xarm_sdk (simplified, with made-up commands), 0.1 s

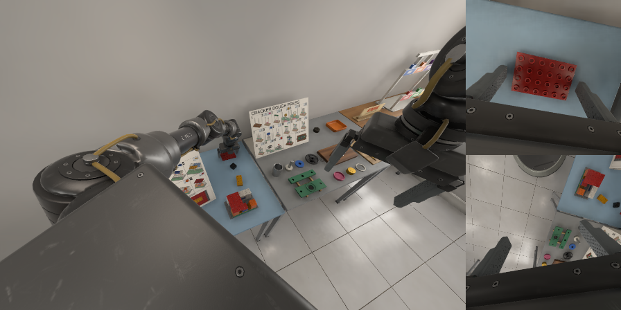R 383 -50 550, 0 0 -100, 0 100 0, 110. L 612 490 25, 13 20 -97, 84 -54 0, 110. Base. Camera 111 48 807, 50 40 -77, 62 -78 0
right.set_servo_cartesian([383.4, -50.4, 550.2, 180.0, 0.0, -180.0])
right.set_gripper_position(850)
left.set_servo_cartesian([612.4, 490.3, 24.6, -179.9, -13.8, 57.3])
left.set_gripper_position(850)
base.move(0.0, 0.0, 0.0)

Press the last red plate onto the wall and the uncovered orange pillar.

right.set_servo_cartesian([383.0, -50.2, 550.3, 180.0, 0.0, -180.0])
left.set_servo_cartesian([612.5, 490.3, 15.3, -180.0, -13.9, 57.2])
base.move(0.1, 0.2, 0.0)
